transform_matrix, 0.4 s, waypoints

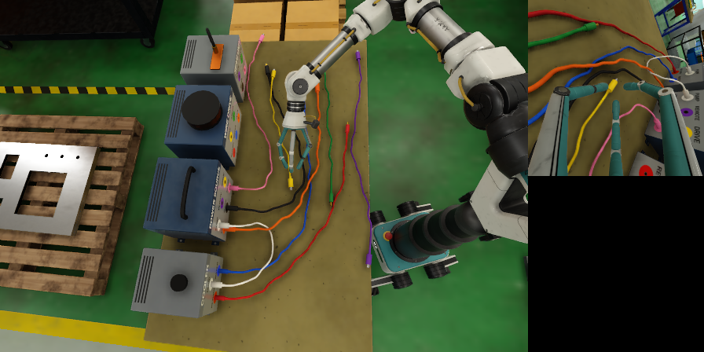R 458 -353 64, 30 70 -65, 92 -5 38, 35, tips 0 -24 199, 20 12 200, -21 12 200. Base. Camera 541 16 1089, 2 -34 -94, -96 27 -12
matrix: -0.235 0.925 0.299 0.458 0.711 -0.046 0.702 -0.353 0.663 0.378 -0.647 0.064; gripper: 0.035; thumb: 0.000 -0.024 0.199; index: 0.020 0.012 0.200; middle: -0.021 0.012 0.200
base: 0.000 0.000 0.000

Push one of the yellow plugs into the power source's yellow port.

matrix: -0.382 0.904 0.190 0.476 0.559 0.062 0.827 -0.324 0.736 0.423 -0.529 0.033; index: 0.021 0.012 0.200
